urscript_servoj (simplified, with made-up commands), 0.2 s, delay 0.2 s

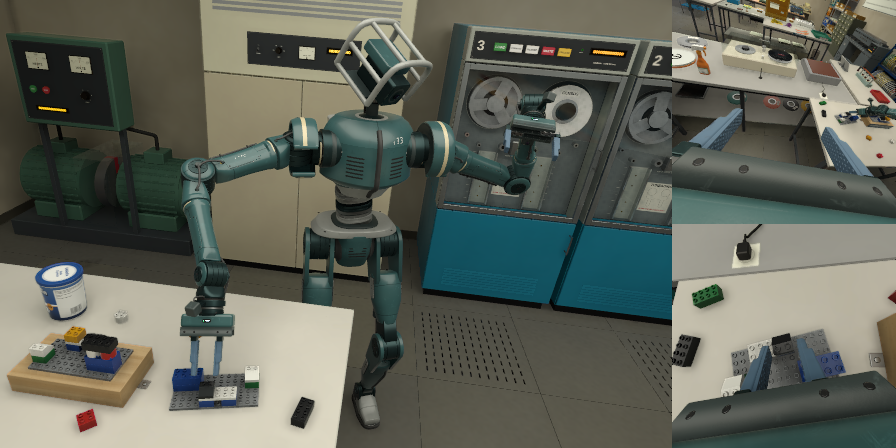R joints 74 66 -102 78 -115 30 37, 574 -479 82, 59 -7 -80, -12 -99 0, 36. L joints 3 68 63 129 -74 90 10, 330 356 513, 80 -42 -43, -45 -89 3, 110. Torso joints 453. Base. Camera 1333 -388 818, -87 20 -44, 19 98 7
right: servoj([1.2947, 1.1564, -1.7765, 1.3688, -2.0132, 0.5279, 0.6503])
right: rq_move(171)
left: servoj([0.0486, 1.1949, 1.0915, 2.2478, -1.2905, 1.5630, 0.1767])
left: rq_move(0)
set_torso([0.453])
set_base([0.000, 0.000, 0.0000])

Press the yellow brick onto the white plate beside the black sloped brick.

right: servoj([1.2421, 1.3743, -1.7202, 1.7402, -2.3627, 0.7894, 1.2138])
set_base([0.000, 0.000, 0.0001])
